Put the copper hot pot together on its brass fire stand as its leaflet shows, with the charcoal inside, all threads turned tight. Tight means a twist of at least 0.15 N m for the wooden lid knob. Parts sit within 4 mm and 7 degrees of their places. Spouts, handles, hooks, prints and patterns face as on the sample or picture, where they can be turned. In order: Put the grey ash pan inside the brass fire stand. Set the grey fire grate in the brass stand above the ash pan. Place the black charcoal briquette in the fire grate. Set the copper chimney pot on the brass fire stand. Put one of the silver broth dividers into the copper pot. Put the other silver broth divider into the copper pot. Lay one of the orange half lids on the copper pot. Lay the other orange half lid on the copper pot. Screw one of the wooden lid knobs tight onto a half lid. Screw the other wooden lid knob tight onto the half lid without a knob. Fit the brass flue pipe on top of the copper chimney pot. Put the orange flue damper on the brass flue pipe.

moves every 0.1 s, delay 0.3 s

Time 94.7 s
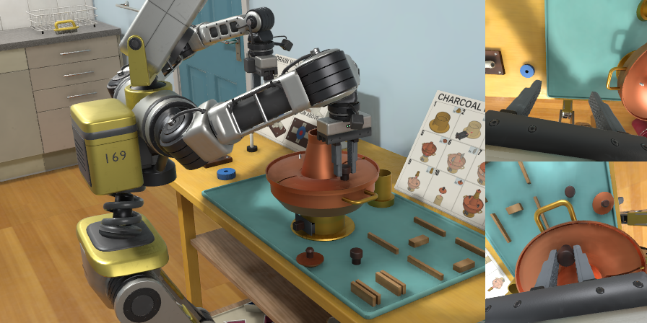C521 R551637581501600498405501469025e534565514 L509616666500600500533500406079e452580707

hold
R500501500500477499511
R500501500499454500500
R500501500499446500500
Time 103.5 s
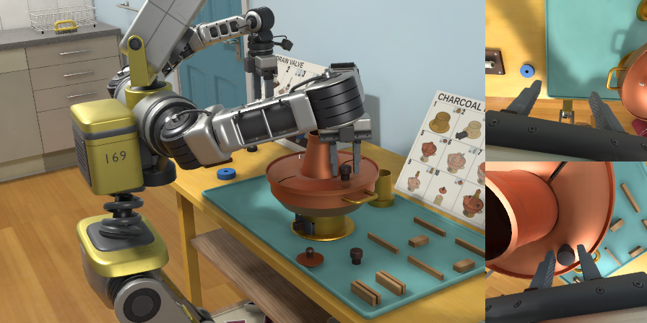C521 R552637582502600499600498509037e537575512 L509616666500600500533500406079e452580707

R500500500499445501500
R500500501499445501500
R500501500499446500500e501504500
R500500500499446500500
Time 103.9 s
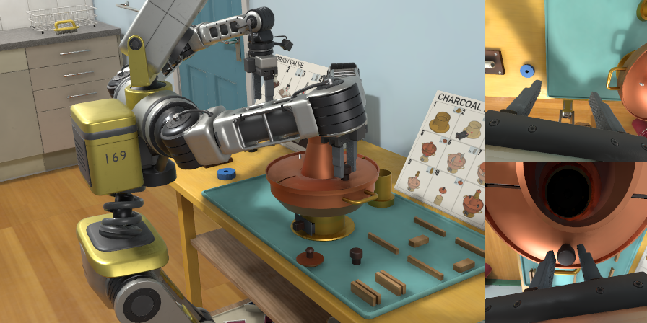C521 R552637582502600499561500580037e538578511 L509616666500600500533500406079e452580707

R500500500499445501500
R500500500499445501500e501503501
R500500500499445500500
R500500500499445500500
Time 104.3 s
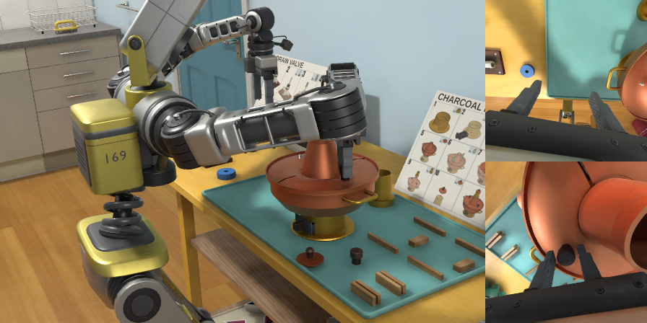C521 R551637582502600499483501598037e538580511 L509616666500600500533500406079e452580707

R500500500499449501500
R501500500499469501500e500499501
R500500500499489500500
hold
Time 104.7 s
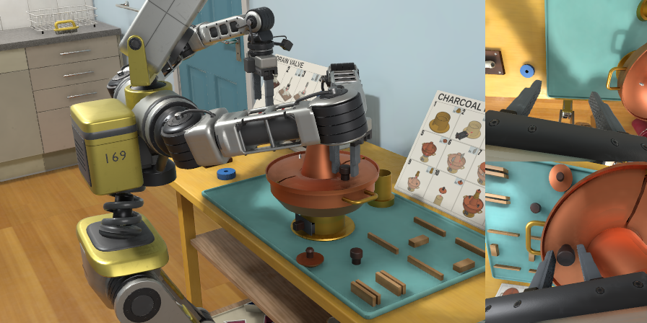C521 R552637582502600499416502554037e539582511 L509616666500600500533500406079e452580707

hold
R500500500500503500464
R500500500501509500500
R500500500501527500500
